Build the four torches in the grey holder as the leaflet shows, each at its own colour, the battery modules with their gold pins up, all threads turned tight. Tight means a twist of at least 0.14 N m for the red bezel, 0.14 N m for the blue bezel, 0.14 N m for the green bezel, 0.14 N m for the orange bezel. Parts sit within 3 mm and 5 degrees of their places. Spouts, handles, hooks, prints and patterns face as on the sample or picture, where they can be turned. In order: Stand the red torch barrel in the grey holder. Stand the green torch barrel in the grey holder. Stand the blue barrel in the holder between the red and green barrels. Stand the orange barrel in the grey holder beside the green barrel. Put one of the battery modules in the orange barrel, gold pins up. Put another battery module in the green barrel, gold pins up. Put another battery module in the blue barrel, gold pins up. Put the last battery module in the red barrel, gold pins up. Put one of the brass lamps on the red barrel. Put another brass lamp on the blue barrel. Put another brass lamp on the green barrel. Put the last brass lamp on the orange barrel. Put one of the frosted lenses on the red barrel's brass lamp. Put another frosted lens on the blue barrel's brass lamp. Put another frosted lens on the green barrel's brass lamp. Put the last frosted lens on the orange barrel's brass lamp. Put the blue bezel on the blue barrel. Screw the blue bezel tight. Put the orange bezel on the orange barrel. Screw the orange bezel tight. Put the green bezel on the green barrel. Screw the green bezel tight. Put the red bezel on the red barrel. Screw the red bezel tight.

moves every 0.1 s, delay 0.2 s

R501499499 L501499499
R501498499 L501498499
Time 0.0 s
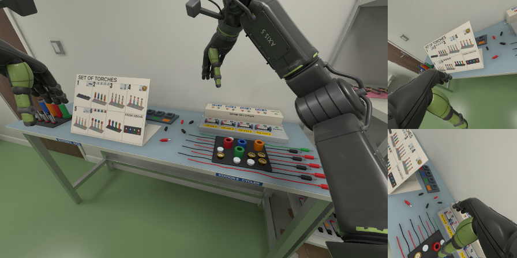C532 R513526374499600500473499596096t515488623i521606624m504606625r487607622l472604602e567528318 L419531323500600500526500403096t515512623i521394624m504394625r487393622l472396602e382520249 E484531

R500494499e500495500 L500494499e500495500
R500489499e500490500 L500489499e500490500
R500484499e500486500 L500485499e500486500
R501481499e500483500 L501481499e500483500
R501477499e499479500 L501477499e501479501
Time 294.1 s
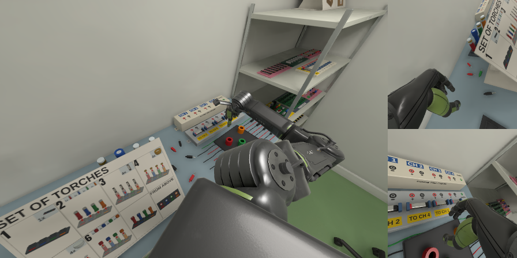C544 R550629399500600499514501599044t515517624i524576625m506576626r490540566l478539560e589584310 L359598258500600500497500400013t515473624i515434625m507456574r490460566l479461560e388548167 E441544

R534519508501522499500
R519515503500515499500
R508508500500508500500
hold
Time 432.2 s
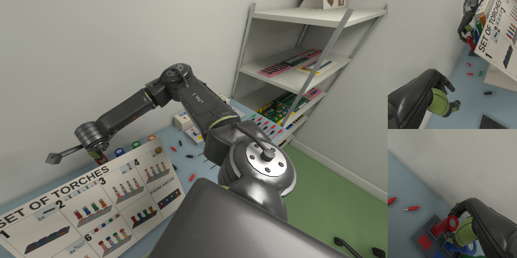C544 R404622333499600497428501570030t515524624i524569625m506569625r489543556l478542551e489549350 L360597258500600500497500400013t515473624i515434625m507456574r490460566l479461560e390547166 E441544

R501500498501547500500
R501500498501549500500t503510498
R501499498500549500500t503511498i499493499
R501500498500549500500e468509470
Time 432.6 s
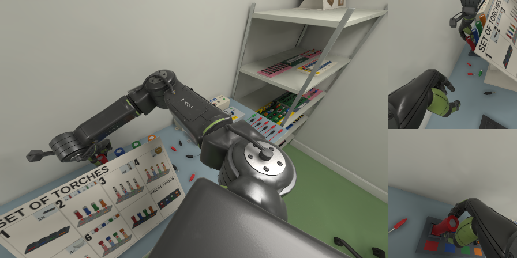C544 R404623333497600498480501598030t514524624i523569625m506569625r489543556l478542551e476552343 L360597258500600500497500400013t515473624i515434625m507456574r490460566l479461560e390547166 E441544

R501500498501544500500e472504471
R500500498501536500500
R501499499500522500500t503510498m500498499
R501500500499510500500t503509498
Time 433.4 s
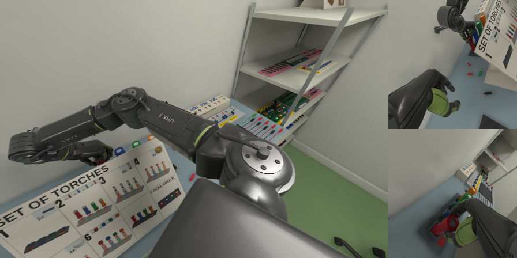C544 R404622332497600501567501574030t515524624i523570626m506569624r489543556l478542551e461556328 L360596258500600500497500400013t515473624i515434625m507456574r490460566l479461560e390546166 E441544

R501500500500499501500t499500500i500500501m500500499
R501500500500495500500t500498500i500502500m500502500
R501499501500488500500t500496500i500504500m500504500
R502499502500475500500t500496500m500504500
R502499502499459499500m500503500
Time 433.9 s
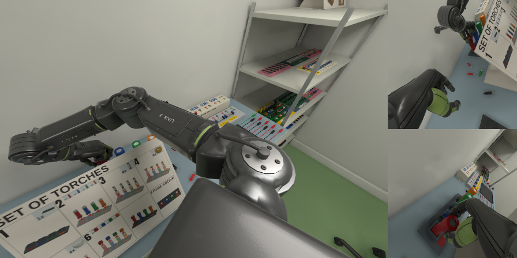C544 R404622332497600501565501576033t515523624i524572626m506570624r489543556l478542551e461556328 L360596258500600500497500400013t515473624i515434625m507456574r490460566l479461560e390546166 E441544

R502498502499450499500i500502500r500500501
R502498502500447499500r500500503l500500503
R502498502500447499500m500501500r500498506l501498505
R501499501500447499500t500499500r500499503l500499503e535487525
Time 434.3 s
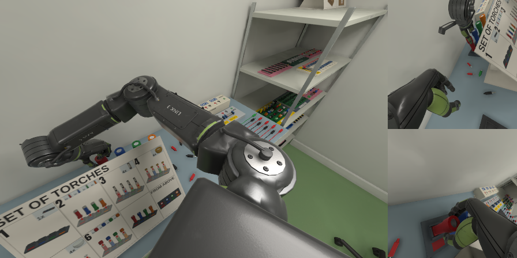C544 R404622332498600500515501599040t515519624i524575626m506574625r489543557l478542551e469551337 L360596258500600500497500400013t515473624i515434625m507456574r490460566l479461560e390546166 E441544

R501499501500447499500i500500499r501497504l501498504
R501499501500447499500r500498504
R501500501499450500500m500501501l501499503
R501499501499457500500r500500502l500500502e523494510
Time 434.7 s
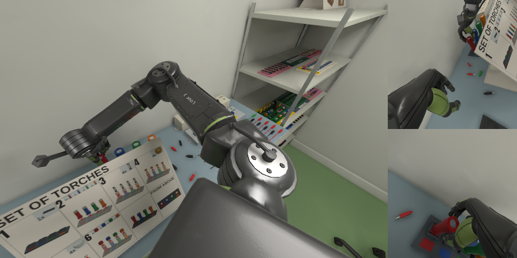C544 R404622333500600500438500578042t515518624i524576626m506575625r490541562l478540556e484546347 L360597258500600500497500400013t515473624i515434625m507456574r490460566l479461560e390547166 E441544

R501499501499462500500r500501501
R500498501499467501500e508491502
R500499500499473501500
R499498500500483501500
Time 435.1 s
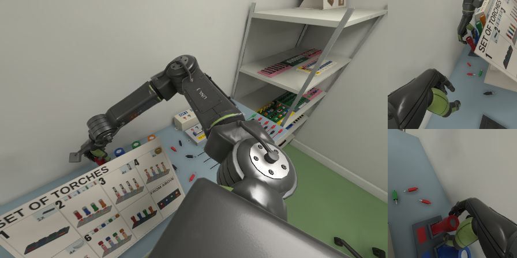C545 R404623333501600500402501521043t515518624i524576625m506576626r490540566l479539559e494544352 L360597258500600500497500400013t515473624i515434625m507456574r490460566l479461560e389547166 E441544

R500499500500493500500
hold
hold
hold
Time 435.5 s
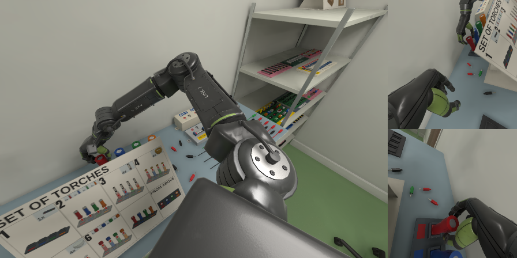C544 R403623333500600500400500494043t515518624i524576625m506576626r490540566l479539560e495543352 L360597258500600500497500400013t515473624i515434625m507456574r490460566l479461560e390547166 E441544

hold
R502499499t500504500i500496500m500495499
R502499498500499500500m500495499
Rt500504500i500496500m500495500
R501498498t500503500i500496500m500497500
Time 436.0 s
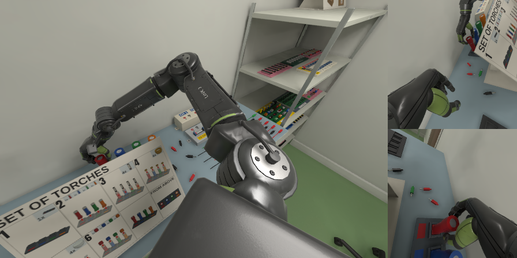C544 R404623333500600500400500494038t515520624i524574625m506573625r490540566l479539560e495543353 L360597258500600500497500400013t515473624i515434625m507456574r490460566l479461560e390547166 E441544

R501498499500501500500i500499500m500499500
R501499499500503500500t502517496i499493498m500493497r500500498l500500498
R502499499500511500500t503530490i499487496m500487495r500500497l501500497
R502499500501520500500t503530489i498485496m500486495r500500497
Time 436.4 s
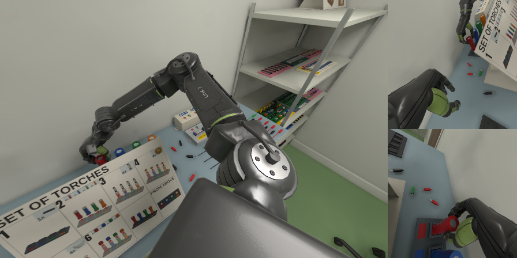C544 R404622333500600500400500495032t515523624i524571625m506570625r490540566l479539559e495543352 L360597258500600500497500400013t515473624i515434625m507456574r490460566l479461560e390547166 E441544

R501499500501530500500t503527491r500500497l501501497e493506498
R501499500501539501500t503523493i498487497m499487496r500500497
R501499500501544501500t503520494i499489498m499489497r500500497l500500498
R501499500501547500500t503517496i499491499m499492498r500501497l500500498
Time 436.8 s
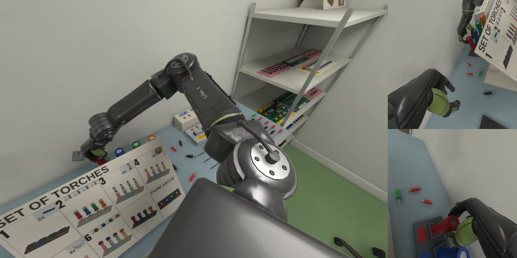C544 R404623333501600500404501530029t514526624i524570625m507569624r490540562l479540556e494543352 L360597258500600500497500400013t515473624i515434625m507456574r490460566l479461560e390546166 E441544

R501499500500547500500t502514497i499493499m500493498l500500498
R501499499501548500500t502510498i499494499m500495499r500501497l500501498
R501499499501548500500t502508499i499496499m500496499l500501498
R501499499501548500500t502506499i499497499m500497499r500501498
